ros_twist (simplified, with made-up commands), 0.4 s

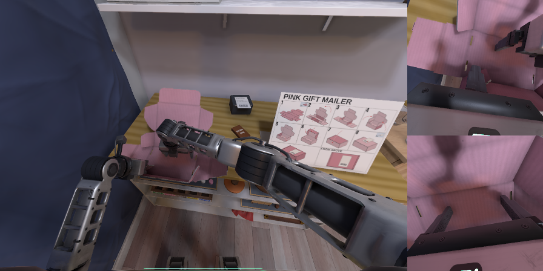R 473 114 816, 20 -2 -98, -9 -100 0, 110. L 402 244 858, 55 -8 -83, -15 -99 0, 0. Base. Head 0 48. Camera 117 -1 1344, 67 0 -74, 0 -100 0

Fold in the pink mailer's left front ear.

right_twist: {linear: {x: 0.000, y: 0.000, z: 0.000}, angular: {x: 0.00, y: 0.00, z: 0.00}}
right_gripper: {position: 0.110}
left_twist: {linear: {x: -0.010, y: -0.013, z: -0.002}, angular: {x: 0.00, y: 0.00, z: 0.00}}
left_gripper: {position: 0.000}
cmd_vel: {linear: {x: 0.000, y: 0.000}, angular: {z: 0.000}}
head: {pan: 0.00, tilt: 0.00}
